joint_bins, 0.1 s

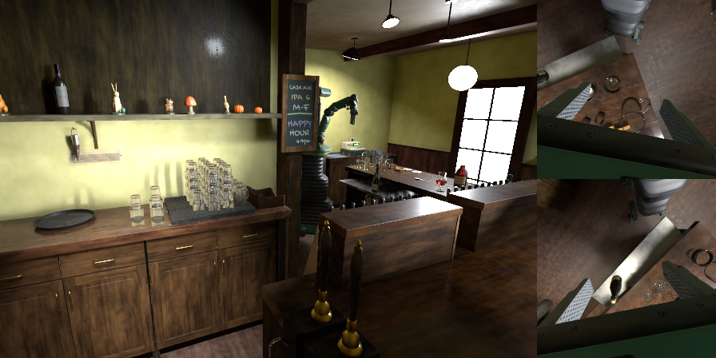R joints -4 9 -27 59 4 113 -21, 394 -303 551, 0 0 -100, 0 100 0, 110. L joints -13 15 3 56 -1 110 16, 440 93 523, 0 0 -100, 0 100 0, 110. Torso joints 906. Base. Camera 149 -3625 732, -19 95 -24, 98 19 1

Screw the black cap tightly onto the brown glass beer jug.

128 129 128 127 128 128 128 255 128 129 128 127 128 128 127 255 128 129 103 136
